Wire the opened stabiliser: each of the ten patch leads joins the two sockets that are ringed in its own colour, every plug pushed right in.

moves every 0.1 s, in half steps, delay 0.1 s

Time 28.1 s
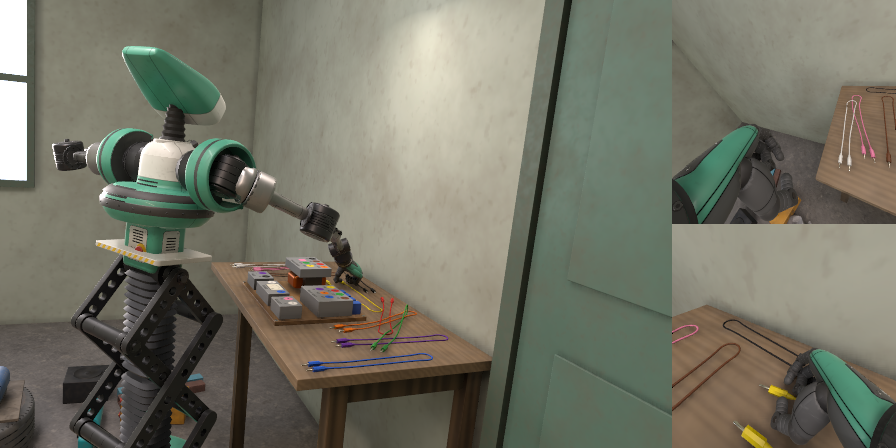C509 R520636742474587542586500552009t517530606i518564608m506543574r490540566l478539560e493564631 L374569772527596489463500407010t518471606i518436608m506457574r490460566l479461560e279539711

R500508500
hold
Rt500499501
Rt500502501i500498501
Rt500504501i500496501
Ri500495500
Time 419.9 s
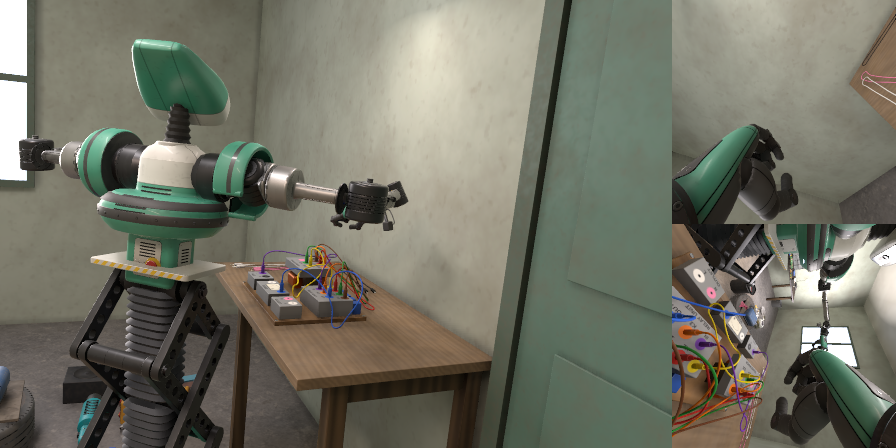C509 R514572674482567572402489486010t517530606i517565608m506543574r490540566l479539560e520538568 L353557767508574567422546458011t518471606i517435608m507457574r490460566l479461559e280537658

L490530482426460460500
L493524477432462466500
L494520475437464469500
L497516475442466473500e514522519
L499512476447468476500
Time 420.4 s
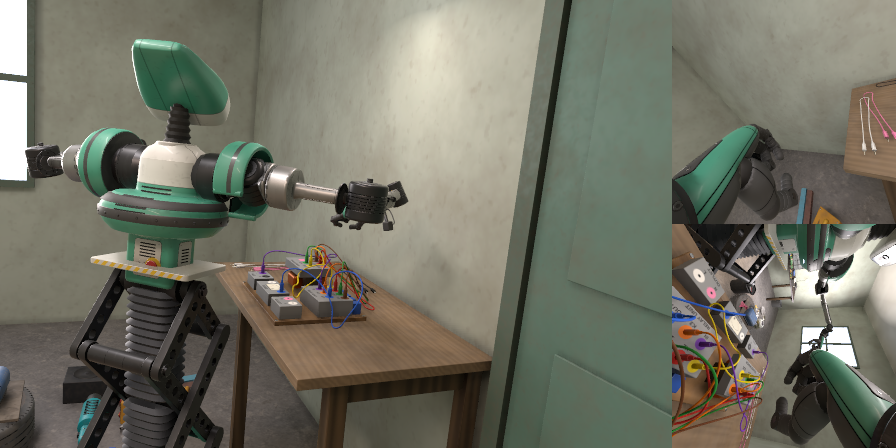C509 R514572674482567572402489486010t517530606i517565608m506543574r490540566l479539560e520538568 L352565760525596515460524411011t518471606i517435608m507457574r490460566l479461559e283541663

L499510476452470482500
L501504477459476486500
L498502480465480488500
L499502483470484491500e510512511
L499502487478486493500e507512507
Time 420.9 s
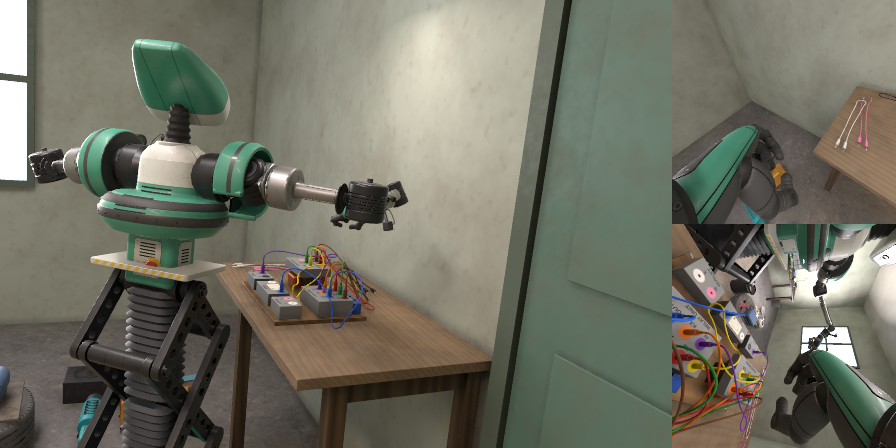C509 R514572674482567572402489486010t517530606i517565608m506543574r490540566l479539560e520538568 L353568753542590485486490402011t518471606i517435608m507457574r490460566l479461559e285545666

L499502490484490495500
L500500493489494498500
hold
hold
hold
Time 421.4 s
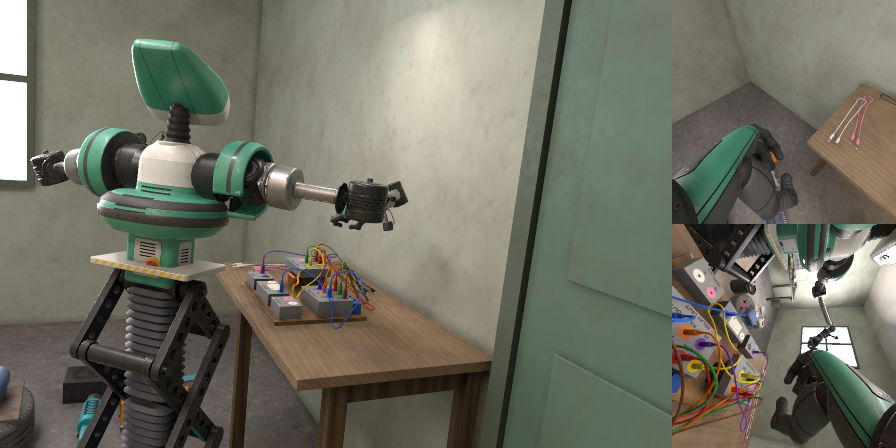C509 R514572674482567572402489486010t517530606i517565608m506543574r490540566l479539560e520538568 L353568750547585477493478403011t518471606i517435608m507457574r490460566l479461559e286546667

B500500499
B500502494
B501504486
B501506477
B502508469
B502511462
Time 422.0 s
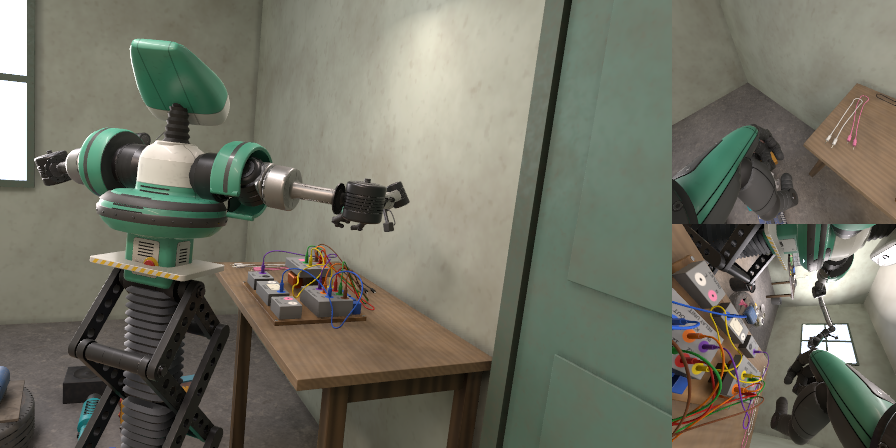C509 R515572670485567572401489490010t517530606i517565608m506543574r490540566l479539560e518538564 L357568752546585476489478403011t518471606i517435608m507457574r490460566l479461559e288546672

B503513454
L499500502 B503514447
B503516441
B503518436
B504519430
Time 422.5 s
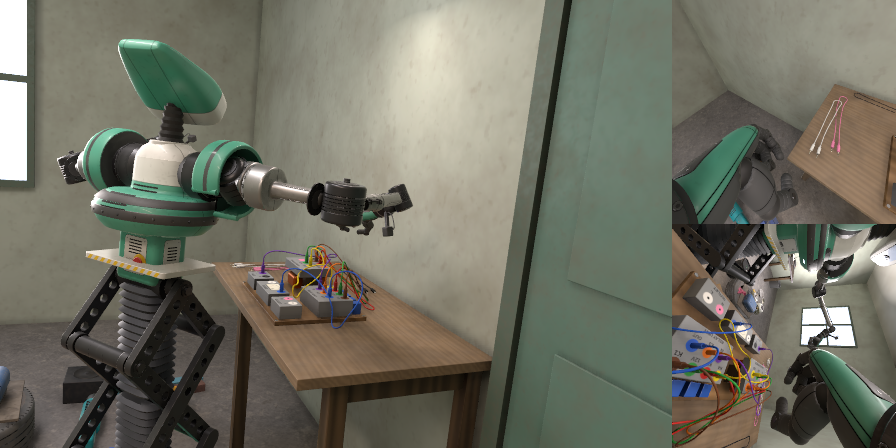C509 R520572653498567574401489507010t517530606i517565608m506543574r490540566l479539560e504538547 L378568761541585468473478406011t518471606i517435608m507457574r490460566l479461559e296546693

B505520425
B505521421
B505523418
B506523416
B506523414
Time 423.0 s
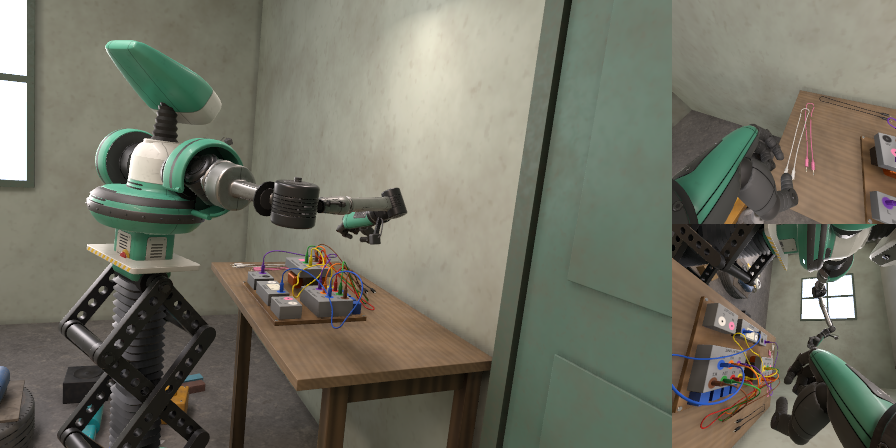C509 R520572623518567572406489533010t517530606i517565608m506543574r490540566l479539560e477538526 L413568766531585458448478417011t518471606i517435608m507457574r490460566l479461559e316546723

B506523413
B506524413
B506524414
B505523415
B505522417
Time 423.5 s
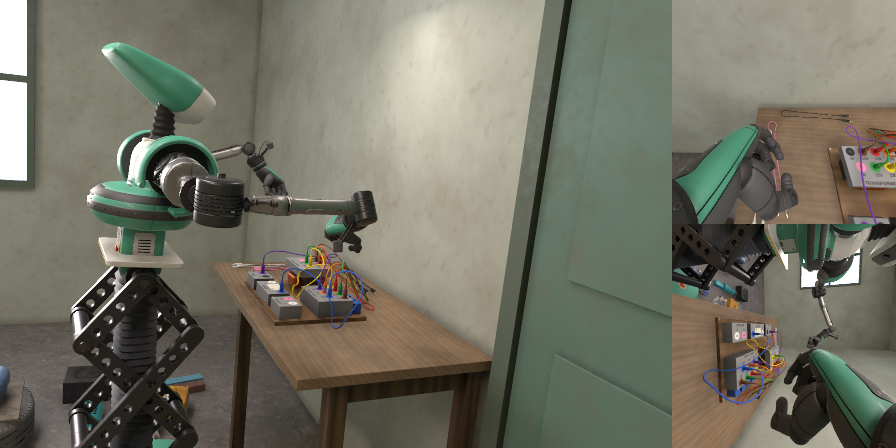C509 R512572591539567563421489561010t517530606i517565608m506543574r490540566l479539560e440538513 L454568760516585451425478437011t518471606i517435608m507457574r490460566l479461559e348546749

B505522420
B505521424
B504519428
B504518433
B504517439
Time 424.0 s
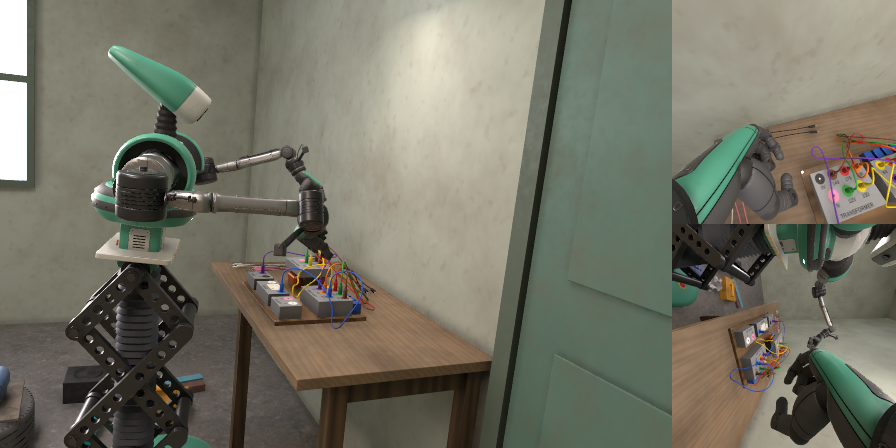C509 R495572566555567549442489580010t517530606i517565608m506543574r490540566l479539560e404538510 L487568744502585448411478461011t518471606i517435608m507457574r490460566l479461559e383546763

B503515446
B503513452
B502511459
B502509467
B501507475
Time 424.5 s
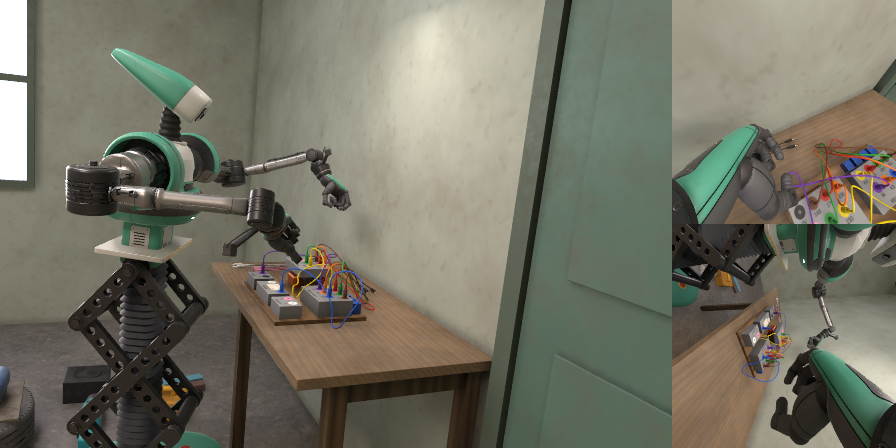C509 R481572552564567538458489590010t517530606i517565608m506543574r490540566l479539560e381538514 L507568728492585449405478479011t518471606i517435608m507457574r490460566l479461559e408546767

B501505483
B500502491
hold
hold
hold
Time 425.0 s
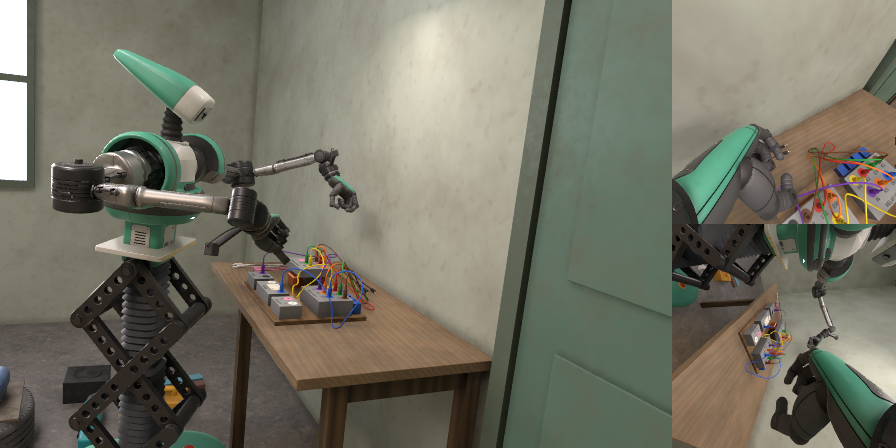C509 R476572548565567534463489592010t517530606i517565608m506543574r490540566l479539560e374538516 L512568723489585449404478484011t518471606i517435608m507457574r490460566l479461559e415546767

hold
hold
L508506503t499504500i499496500
L518516502t499509500i499491500
L536532504t498512502i498486502
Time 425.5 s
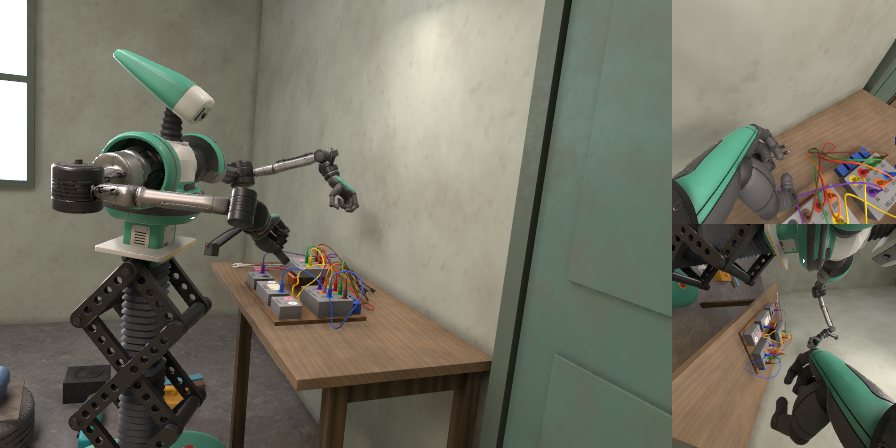C509 R476572548565567534463489592010t517530606i517565608m506543574r490540566l479539560e374538516 L512568723489585449404478484012t517472606i517434608m507457574r490460566l479461559e415547767

L551546506t497516510i498484510
L565562510t498516515i499487515
L569578511t499512513i500493511
L563592509i500496506
L548602507501498498500
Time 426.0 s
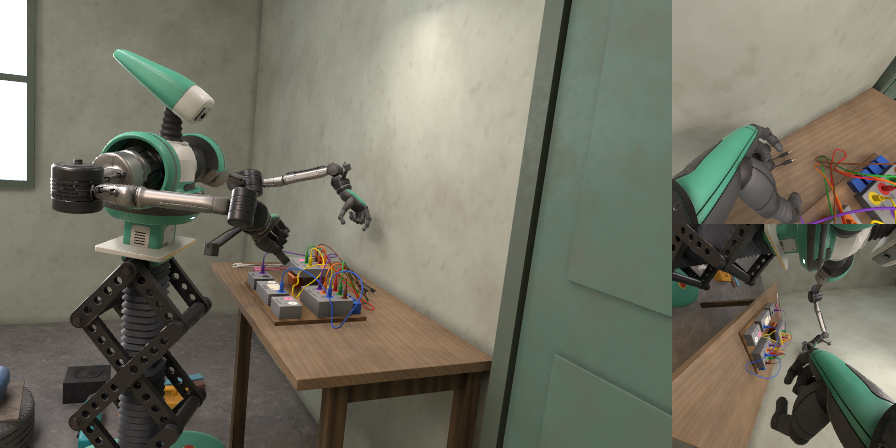C509 R476572548565567534463489592010t517530606i517565608m506543574r490540566l479539560e374538516 L525581725488585449404477484045t515494621i515413622m507457574r490460566l479461559e425555759

L527610505
L510616504
L501616503
L499612502498498499500
L499596502
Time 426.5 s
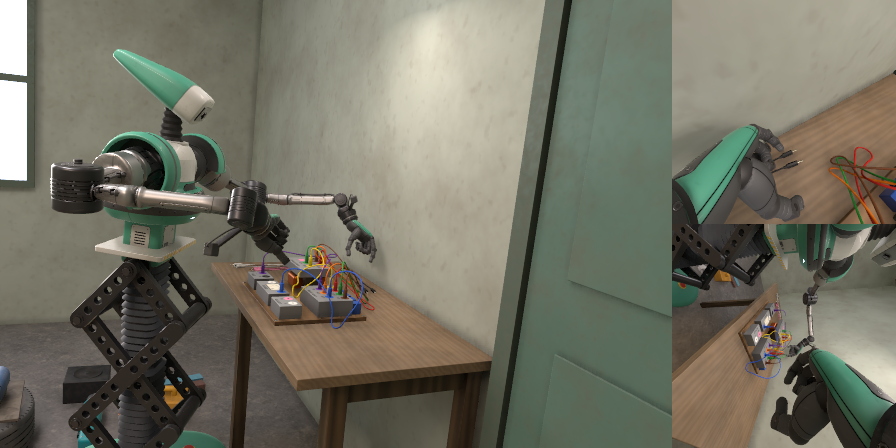C509 R476572548565567534463489592010t517530606i517565608m506543574r490540566l479539560e374538516 L532610726489585449404478484047t515495623i515411624m507457574r490460566l479461559e429565752

L499576502501498498500
L498548499e500510493
L498528499
hold
hold
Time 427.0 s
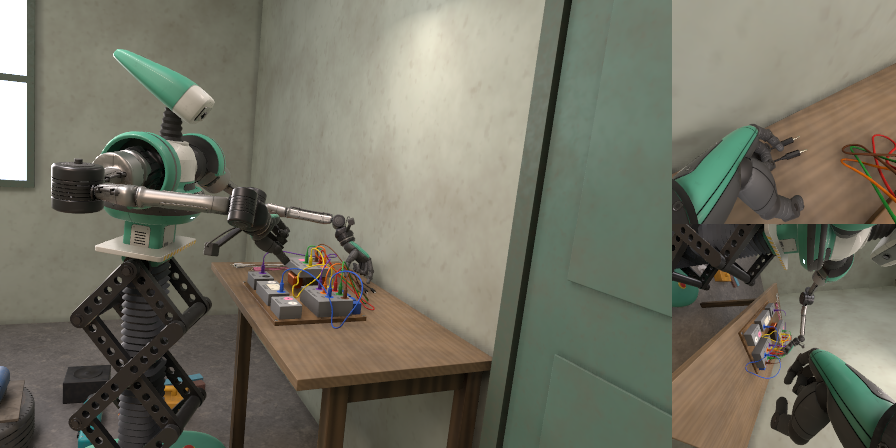C509 R476572548565567534463489592010t517530606i517565608m506543574r490540566l479539560e374538516 L532627726490585449404478483047t515495623i515411624m507457574r490460566l479461559e429570749

hold
L500500500
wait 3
L501510498
L499520497
L499524497
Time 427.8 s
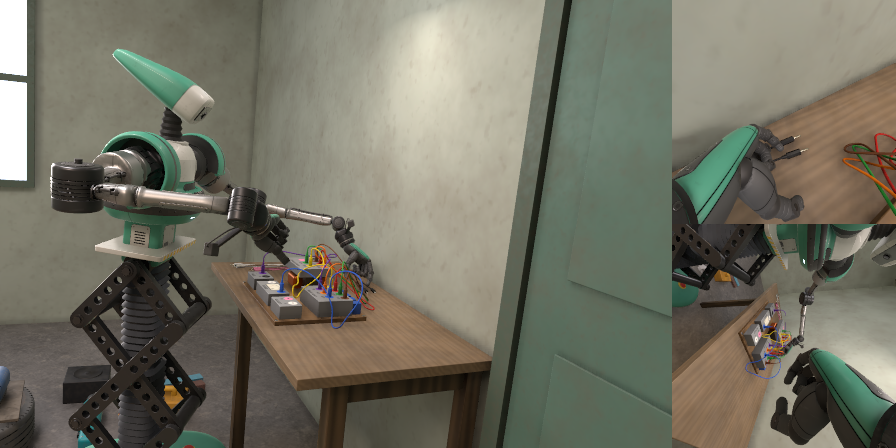C509 R476572548565567534463489592010t517530606i517565608m506543574r490540566l479539560e374538516 L532629726490585449404478483047t515495623i515411624m507457574r490460566l479461559e429570749

L500520500
L500514500
hold
L489502498i500500499
L481502497
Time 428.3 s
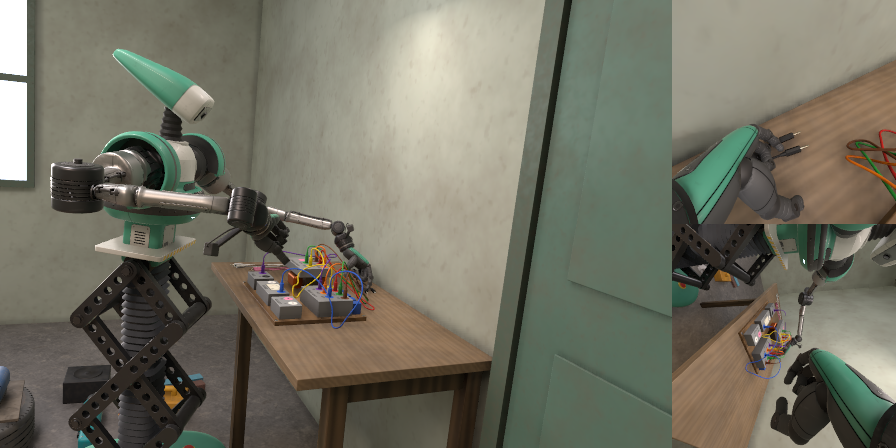C509 R476572548565567534463489592010t517530606i517565608m506543574r490540566l479539560e374538516 L532633726490585449404479483047t515495623i515411624m507457574r490460566l479461559e430572747

L474502496
L473500497
L473500497
L476500497i500501500
L484500495
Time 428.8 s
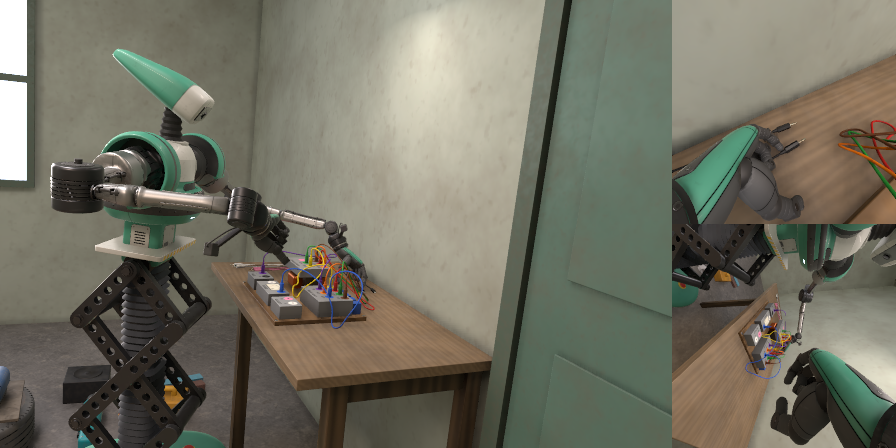C509 R476572548565567534463489592010t517530606i517565608m506543574r490540566l479539560e374538516 L525633725490586449404479483047t515495623i515410623m507457574r490460566l479461559e424572752

L495498497t500499498i500504496
L509500496500504493500t500494493i500509488
L520502494501508484500t501488484i501512485
L525506490503510481500t501488486i501510489
L525506490503512481500t501490491i501510496
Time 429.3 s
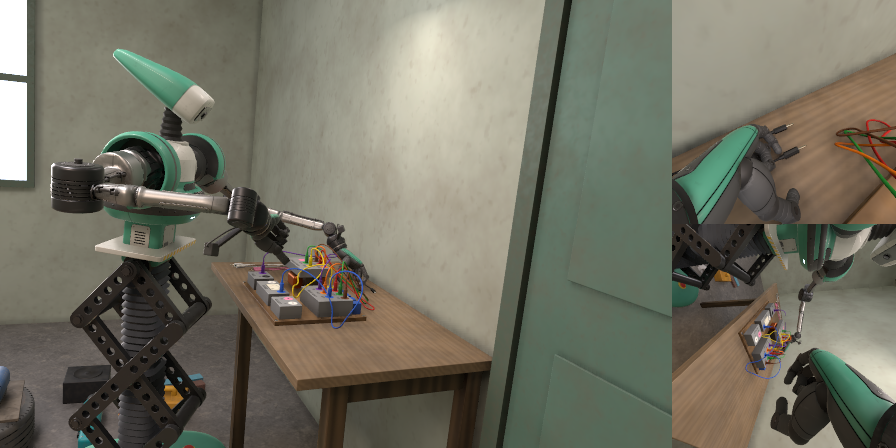C509 R476572548565567534463489592010t517530606i517565608m506543574r490540566l479539560e374538516 L527633724494586450402485486031t516486612i516423610m507457574r490460566l479461559e422572752

L525506490501512479500t501491497i501510499
L523506493501510479500t502489499i501505500
L515504495t501492500i501505500
Lt500500499i501505498m500500499
L502498501501500498500t499505500i500502500m499500500
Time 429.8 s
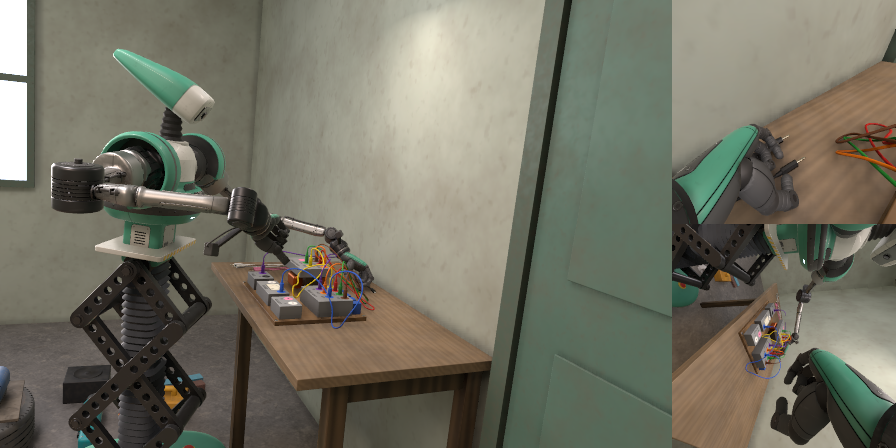C509 R476572548565567534463489592010t517530606i517565608m506543574r490540566l479539560e374538516 L532635722502587451400500494012t517472607i518434608m507457574r490460566l479461559e424576748

Lt500501500
Lt500497500m500500501
hold
Lt500494497i501507497m500500499r500500499
Lt502487494i503515493m500500497r500500497l500499498
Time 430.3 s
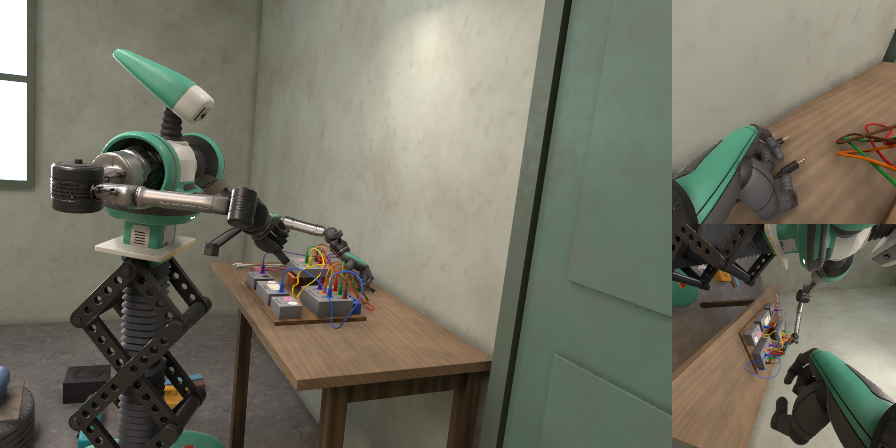C509 R476572548565567534463489592010t517530606i517565608m506543574r490540566l479539560e374538516 L532635722503588452400500494011t517472606i518435608m506457574r490460566l479461559e424576748

L500500500500498500500t501500501i500499501m500499500r500500501l500500501
L500504500500486500500t500504503m500500501l500500501
L498508499499474502500i498491504m500500502r500500502
L499510497499468502500
L499512497500470500500
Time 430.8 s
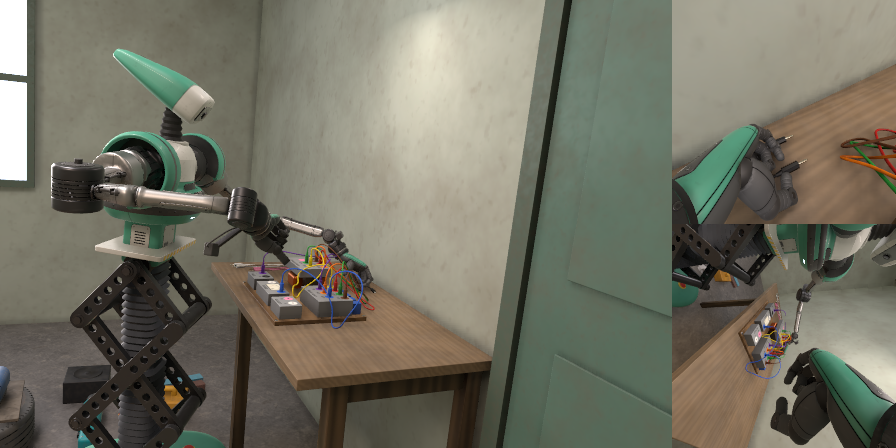C509 R476572548565567534463489592010t517530606i517565608m506543574r490540566l479539560e374538516 L533636722508587452402499482009t518470606i518436608m506457574r490460566l478461560e423576749

L501514498501480498500e494500506
L498516499
L500512500
L500510500
hold
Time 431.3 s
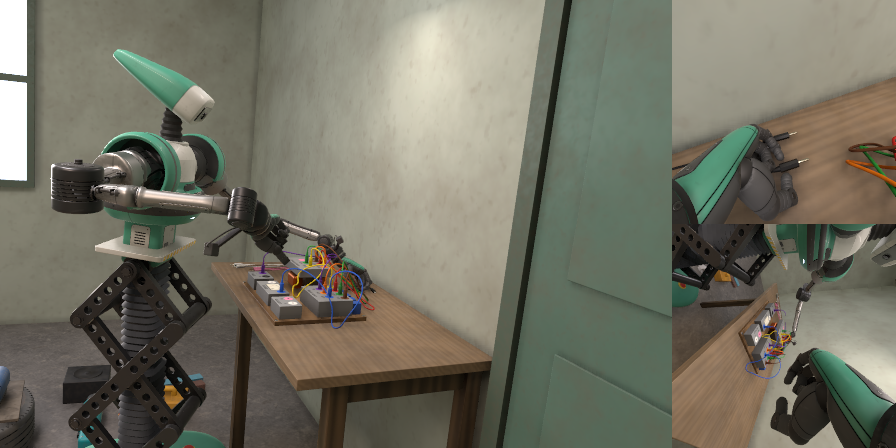C509 R476572548565567534463489592010t517530606i517565608m506543574r490540566l479539560e374538516 L533639721514587454404500471010t518471606i518435608m506457574r490460566l478461560e421576750

hold
hold
Lt499495500i500505500
hold
hold
Lt500498500i501505500
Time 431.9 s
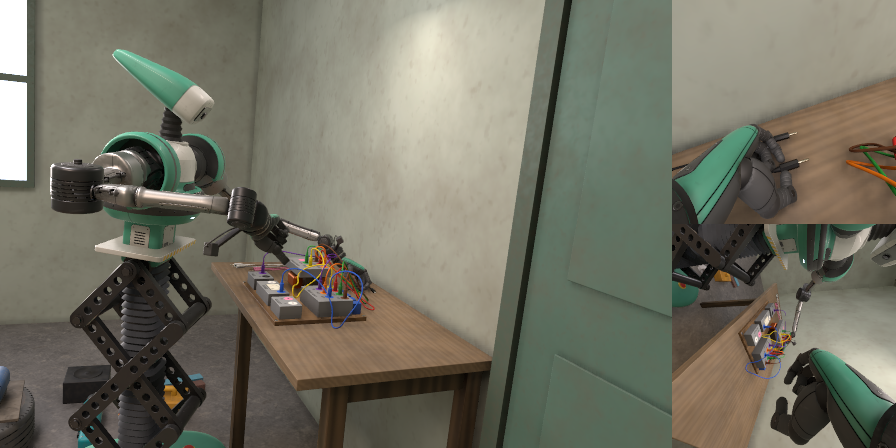C509 R476572548565567534463489592010t517530606i517565608m506543574r490540566l479539560e374538516 L533639721515588454404501471004t518467606i518439608m506457574r490460566l478461560e421576750

Li501505500
Lt500498500i501505500
Lt500498498i500503498
Lt501488493i502511492m500500497r500500497l500499498
Lt502479487i504519486l501500497
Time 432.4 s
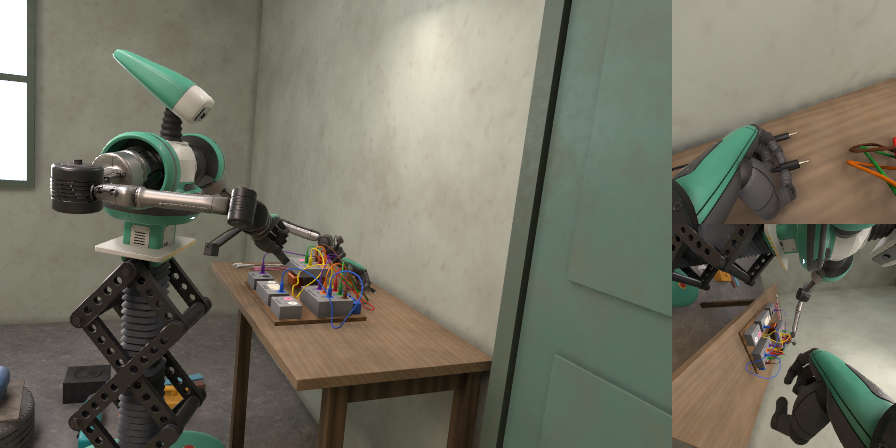C509 R476572548565567534463489592010t517530606i517565608m506543574r490540566l479539560e374538516 L533639721515588454404500471001t518466606i519443607m506457574r490460566l478461560e421576750

Lt503476485i505522484m500500497r500500497l501499497
Li505521485m500500497r500500497l501499497
Li505521485m500500497r500500497
Lm500500497r500500497l500500498
Li505522484m500500497r500500497l500500498
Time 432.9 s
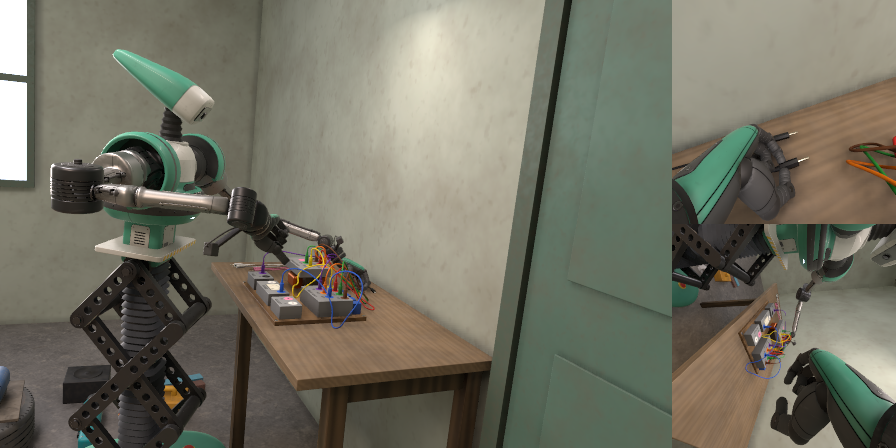C509 R476572548565567534463489592010t517530606i517565608m506543574r490540566l479539560e374538516 L533639721515588454404501471000t518464605i519444607m506456569r490459561l479460555e421576750

hold
L498496499m500500497r500499497l500499498
L498484499500502500500
L501464503505508496500t503479486i505520485m500500497l500499498
L500444507511518490500t502483489i504517488m500499497r499499498l500499498
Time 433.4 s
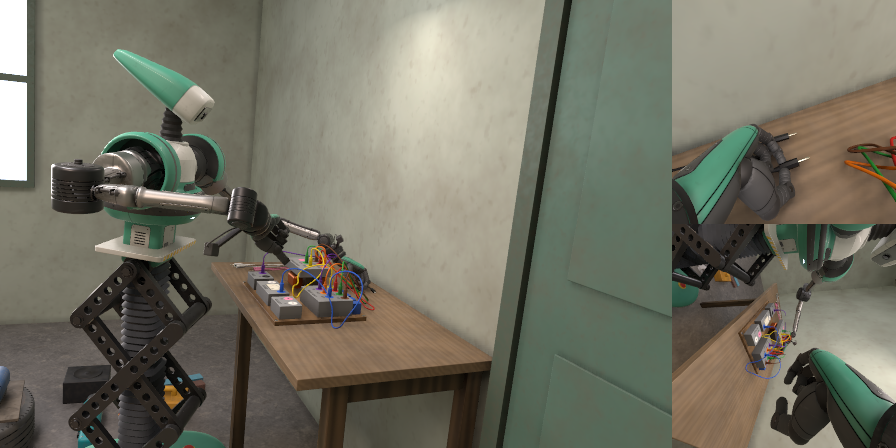C509 R476572548565567534463489592010t517530606i517565608m506543574r490540566l479539560e374538516 L533637721514588454404501472000t518464606i519444607m506456565r490459557l479459552e421576750

L498428511517530485500t502487493i503513492
L497422512523540479500t501490495i502511494m500499498
L498416515526546474500t501489494i502512493m500499499r500498499
L498412518528548470500m500499500
L495410518529548466500t501488493r500499500
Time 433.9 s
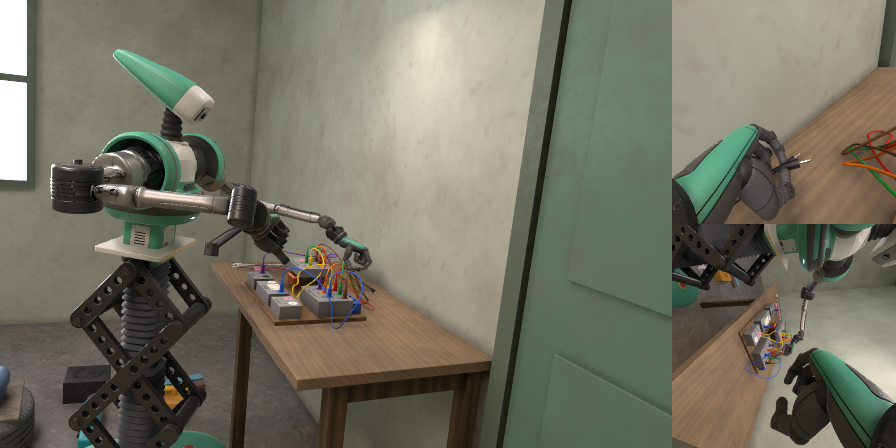C509 R476572548565567534463489592010t517530606i517565608m506543574r490540566l479539560e374538516 L532618725517593467402520505000t517465606i522444608m506455562r490457555l478458550e419568757

L493412519530548464500t502488493
L486416522530548464500t503486492i498512492
L476422523530546464500t504484490i499514490
L464428527529544462500t504482488i500517488
L450436530529544462500t504480486i502519486
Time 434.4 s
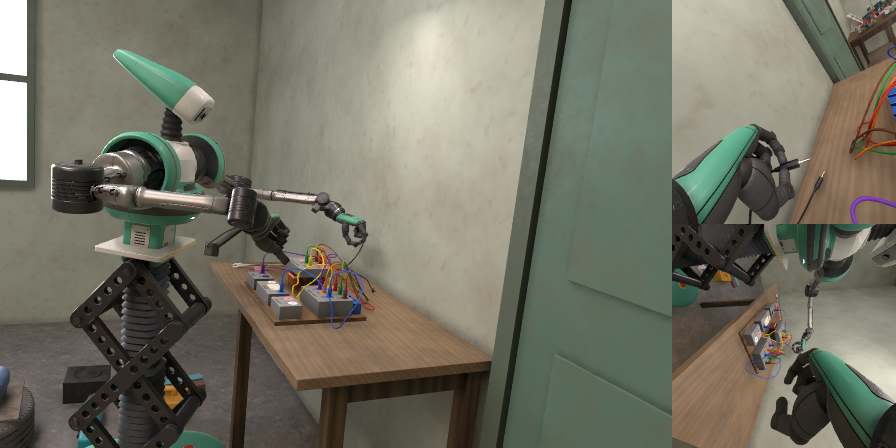C509 R476572548565567534463489592010t517530606i517565608m506543574r490540566l479539560e374538516 L529597731536591481424540551000t517464606i519444608m506454562r490457555l478458550e413561763

L442442532527544461500t504478485i505520484
L440448528527540461500t504477484i505521483
L439454525527538461500
L436460523527540461500
L433472517528540459500
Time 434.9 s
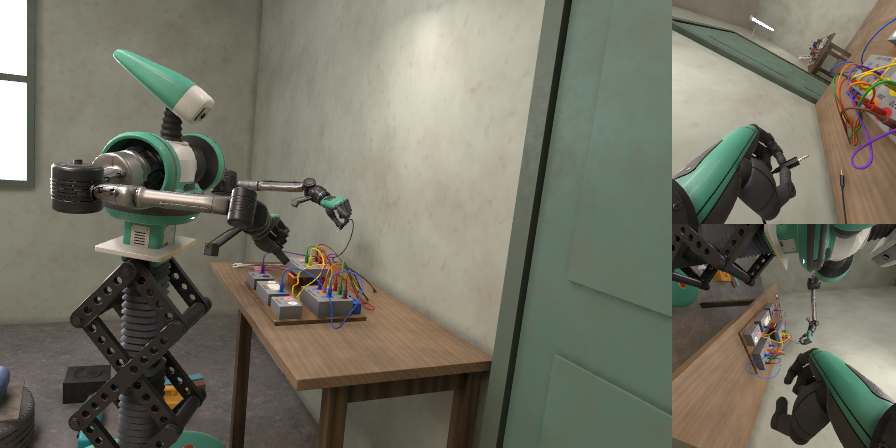C509 R476572548565567534463489592010t517530606i517565608m506543574r490540566l479539560e374538516 L516582738561578486464543583000t519464605i519444608m506454562r490457555l478458550e399556769

L436492500529538457500
L440514479531536455500e453560473
L443532459529536454500e454558468
L444546450528536456500
L449552449526532459500
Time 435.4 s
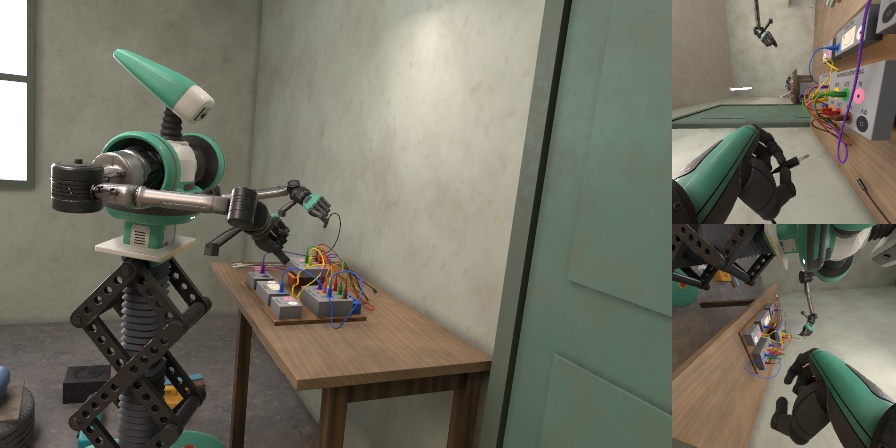C509 R476572548565567534463489592010t517530606i517565608m506543574r490540566l479539560e374538516 L501582733582554479509524597000t519464605i519444608m506454562r490457555l478458550e386572763

L456554453522528465500
L469552464517520473500
L480544476511514483500t502478485
L489532488t502480487i505519485e491508492
L496522495t501484491i504516489
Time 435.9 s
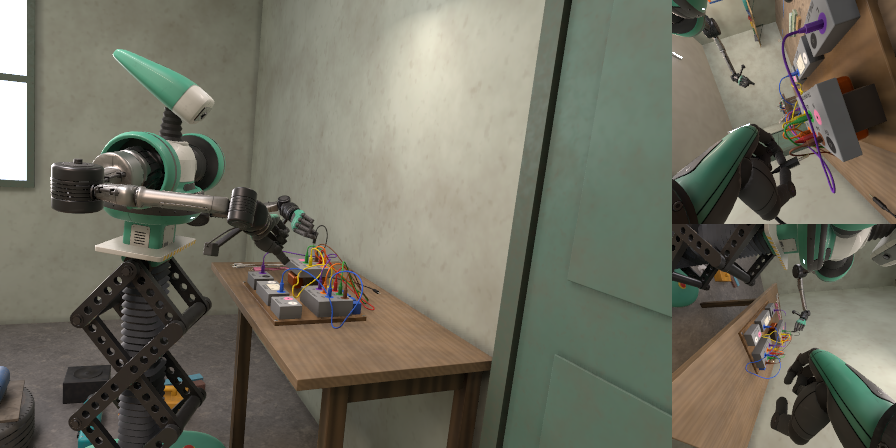C509 R476572548565567534463489592010t517530606i517565608m506543574r490540566l479539560e374538516 L492593723588536470531504595000t519464605i519444608m506454562r490457555l478458550e377583754

Lt501489494i503512492m500500499r500499499l500500499
Lt500490495i502511493
Lm500501500l500500501
Lm500500501r500500501l500500501
hold
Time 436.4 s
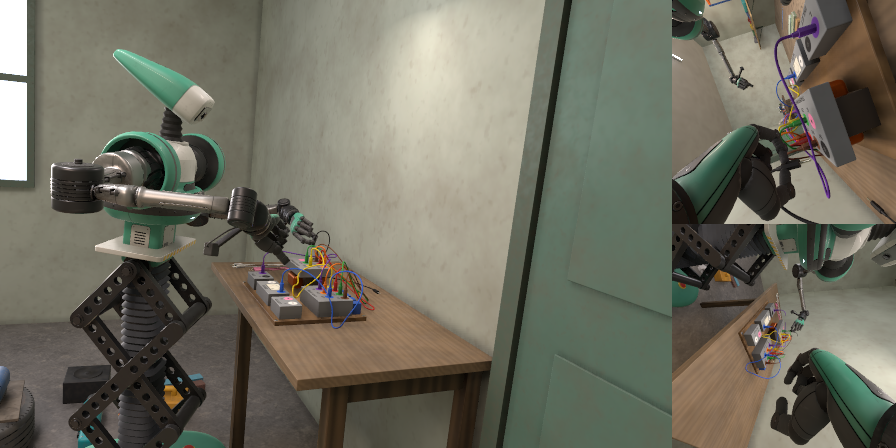C509 R476572548565567534463489592010t517530606i517565608m506543574r490540566l479539560e374538516 L492595722588537470531504595000t517465606i524445608m506455562r490456555l478458550e377583754

hold
hold
Lt503489494l501500500
L501502498
L505510489
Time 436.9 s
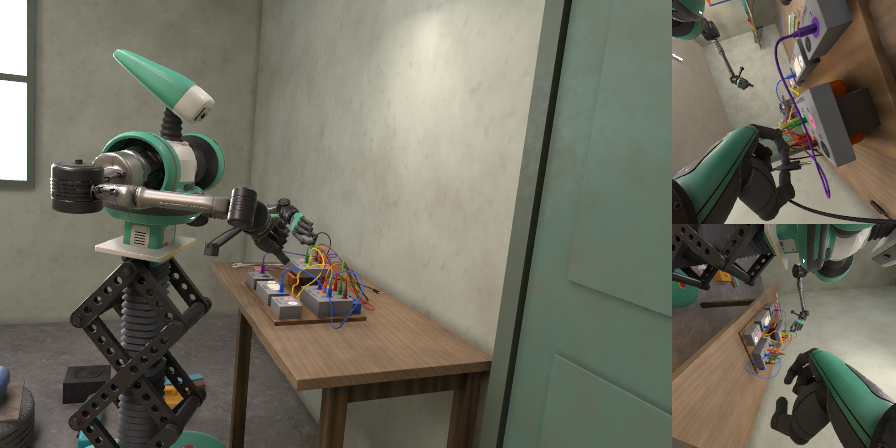C509 R476572548565567534463489592010t517530606i517565608m506543574r490540566l479539560e374538516 L492595722588537470531504595000t517465606i525445608m506455562r490456556l478458551e377583754

L508518479
L509520475
L507520478t504488493i497511492
L505518489
L502516497
